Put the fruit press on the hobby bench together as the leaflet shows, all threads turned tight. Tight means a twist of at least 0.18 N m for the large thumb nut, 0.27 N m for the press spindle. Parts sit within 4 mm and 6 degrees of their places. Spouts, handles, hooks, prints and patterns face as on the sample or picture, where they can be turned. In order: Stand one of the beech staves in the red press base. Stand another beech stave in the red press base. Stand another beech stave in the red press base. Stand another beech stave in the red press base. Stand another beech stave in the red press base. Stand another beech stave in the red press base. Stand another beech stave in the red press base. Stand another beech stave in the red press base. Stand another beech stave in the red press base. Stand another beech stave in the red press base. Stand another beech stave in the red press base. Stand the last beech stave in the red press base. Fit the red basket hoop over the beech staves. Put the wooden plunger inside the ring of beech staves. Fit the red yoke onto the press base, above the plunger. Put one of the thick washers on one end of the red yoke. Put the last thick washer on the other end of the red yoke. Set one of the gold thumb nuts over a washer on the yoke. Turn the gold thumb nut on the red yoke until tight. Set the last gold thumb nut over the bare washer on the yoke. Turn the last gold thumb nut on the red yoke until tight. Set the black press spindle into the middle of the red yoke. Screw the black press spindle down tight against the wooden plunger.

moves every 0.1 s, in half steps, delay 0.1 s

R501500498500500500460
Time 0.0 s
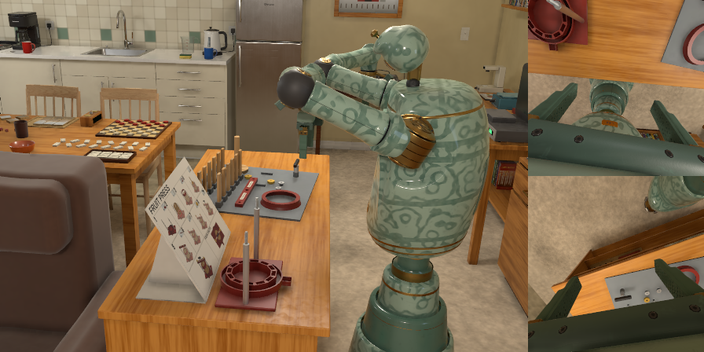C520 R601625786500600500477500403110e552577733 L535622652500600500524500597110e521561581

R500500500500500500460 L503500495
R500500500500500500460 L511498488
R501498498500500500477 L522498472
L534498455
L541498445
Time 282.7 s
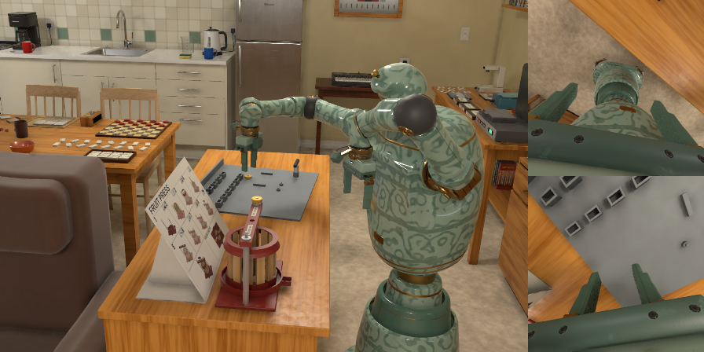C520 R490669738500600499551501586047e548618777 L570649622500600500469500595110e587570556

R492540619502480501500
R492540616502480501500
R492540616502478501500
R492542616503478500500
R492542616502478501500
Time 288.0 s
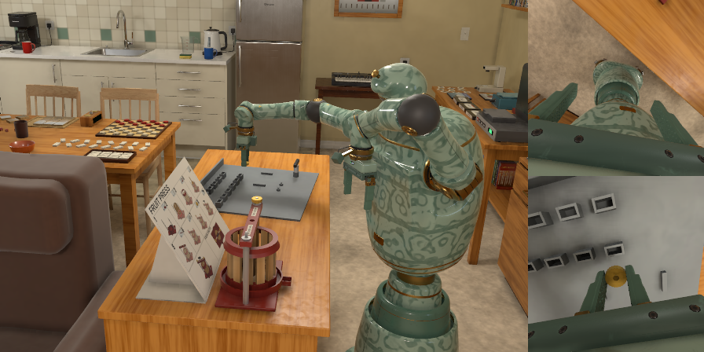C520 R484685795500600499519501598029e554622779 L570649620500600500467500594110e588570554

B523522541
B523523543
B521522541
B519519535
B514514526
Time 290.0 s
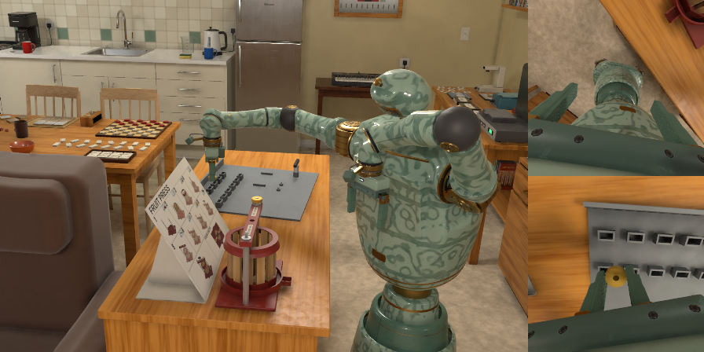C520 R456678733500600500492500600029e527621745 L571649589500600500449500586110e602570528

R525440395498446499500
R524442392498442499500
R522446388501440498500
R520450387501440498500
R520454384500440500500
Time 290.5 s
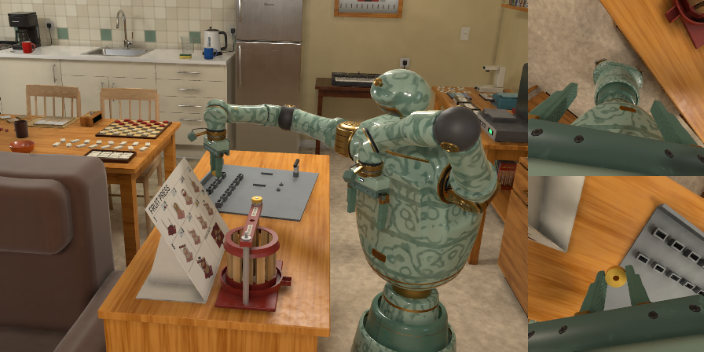C520 R463662704500600501444500583029e524620742 L571649589500600500449500586110e602570528

R518460383500442500500
R518464383500442500500e451480448
R517470382498442499500e449476440
R515472381500442500500
R516474379500440500500
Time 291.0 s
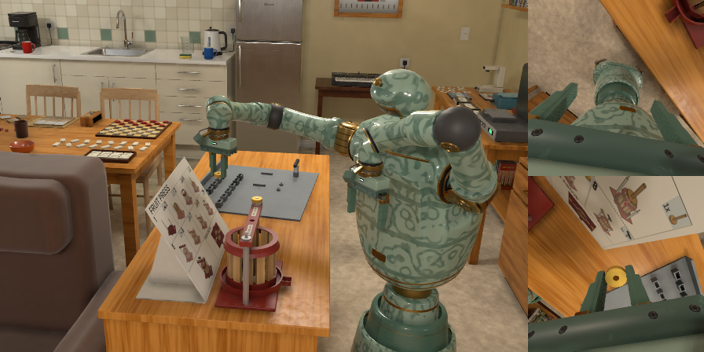C520 R467653673500600500410500543029e511616729 L571649589500600500449500586110e602570528

R515472381500440500500
R514468383498442499500
R511464383499442502500
R510460385499442502500
R509456386500442500500
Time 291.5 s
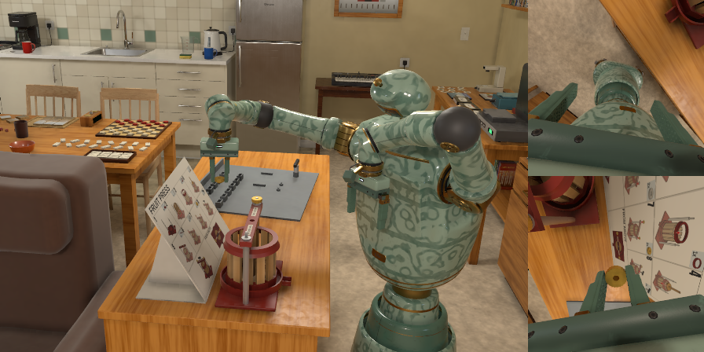C520 R470645642500600500400500490029e500609708 L571649589500600500449500586110e602570528

R513460384500442500500
R518472383499442502500
R525484384499442502500
R531492383499442502500
R534500382499442502500
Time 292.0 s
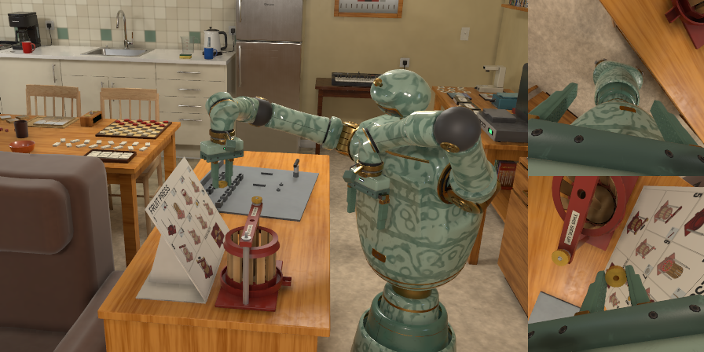C520 R474638612500600500419500441029e497600680 L571649589500600500449500586110e602570528

R535506383500442500500
R535512383500444500500
R536514386499450502500
R533516396499462502500e538516400
R530516411497474500500
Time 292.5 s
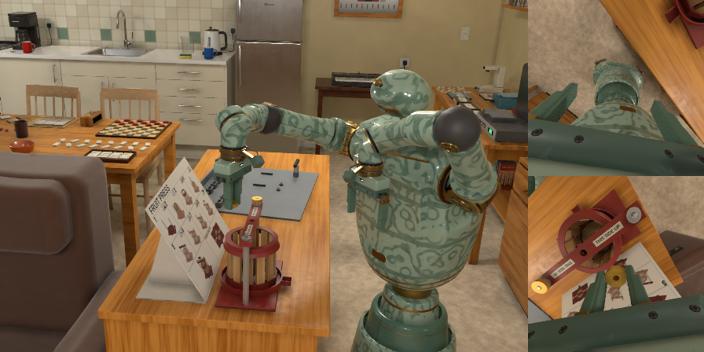C520 R483641582500600501456500410029e504598652 L571649589500600500449500586110e602570528

R524516431498486499500
R516516450
R508518474
R501520491499500502500
R500512500
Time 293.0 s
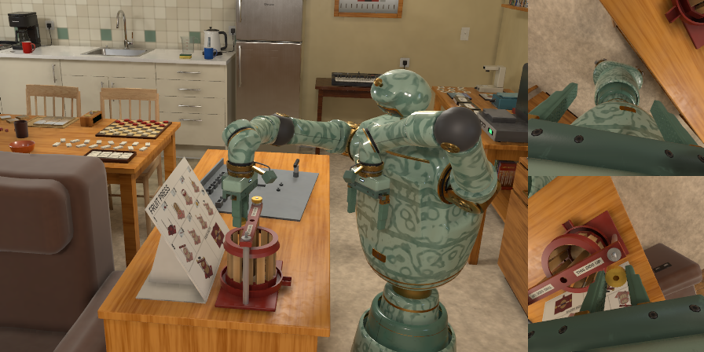C520 R488645568500600500465500406029e513601635 L571649588500600500449500586110e602570528

hold
hold
hold
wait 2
R500498503
hold
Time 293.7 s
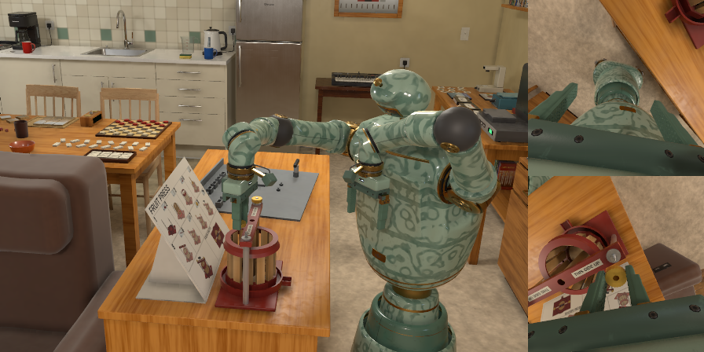C520 R488646568500600500465500406029e512602635 L571649589500600500449500586110e602570528

R500498503
hold
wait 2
R503498500
R507500497
R511500495
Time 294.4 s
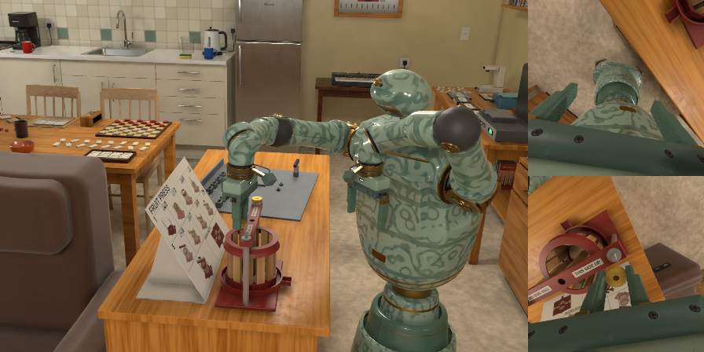C520 R488646568500600500465500406029e512602635 L571649589500600500449500586110e602570528

R513500495
R512500496
R512500496
R511500495
R511498495
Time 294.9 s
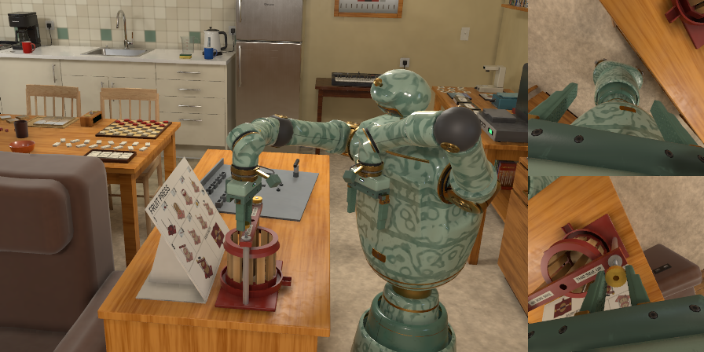C520 R491647567500600500465500406029e512602635 L571649589500600500449500586110e602570528

R510502497
R506506499
R502510501
R502510501
R502510501
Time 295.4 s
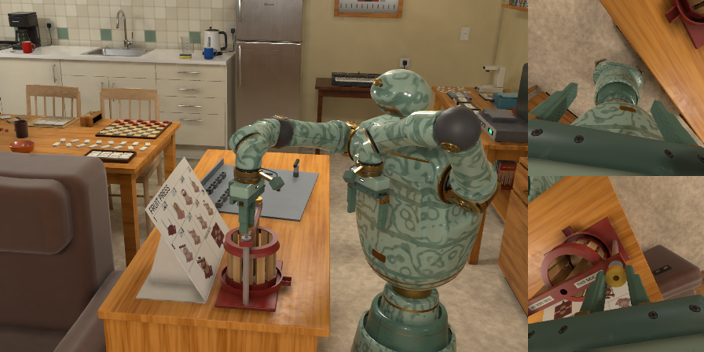C520 R492648566500600500465500406029e512603635 L571649589500600500449500586110e602570528

R502510501
R500510500
R500510500
R502510501
R502510501
